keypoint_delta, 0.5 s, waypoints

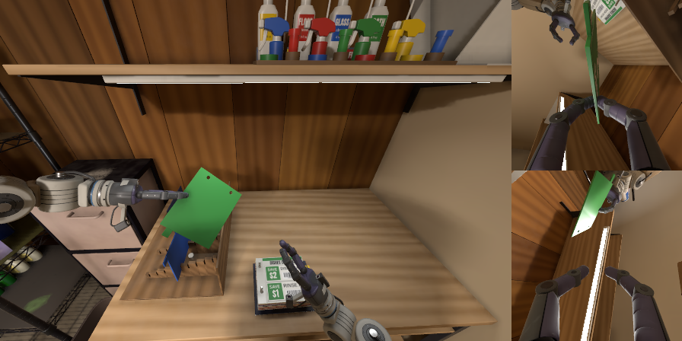R 74 403 261, -60 -68 43, -13 -45 -88, 24, tips 0 -20 146, 0 20 147. L -194 296 348, 92 28 29, -39 56 73, 0, tips 0 6 145, 0 -7 146. Base. Head -2 32. Camera 1503, 0 53 85, 100 0 0

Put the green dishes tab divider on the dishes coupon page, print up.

R487485509505498502506497503t500500500i500500500 L592564525528400417507403412t500474483i500539471 B500500500 E501500
